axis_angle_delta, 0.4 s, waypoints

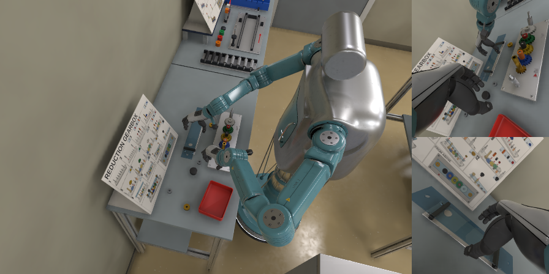R 525 -1 48, -1 0 -100, 100 0 -1, 72, tips 15 3 124, 21 90 125, 4 90 125. L 391 213 140, 0 0 -100, -82 57 0, 40, tips 15 -19 124, 21 -75 125, 4 -74 125. Base. Camera 342 798 1180, 9 -56 -82, -97 -23 5

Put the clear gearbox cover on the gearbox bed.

right position: 0.1 0.0 -1.8; rotation: -0.01 -1.00 -0.05 0.5; gripper: 5.7; thumb: 0.0 0.9 0.0; index: 0.0 -0.8 0.0; middle: 0.0 -0.8 0.0
left gripper: 4.0; thumb: 0.0 0.0 0.0; index: 0.0 0.0 0.0; middle: 0.0 0.0 0.1
base: 0.0 0.0 0.0
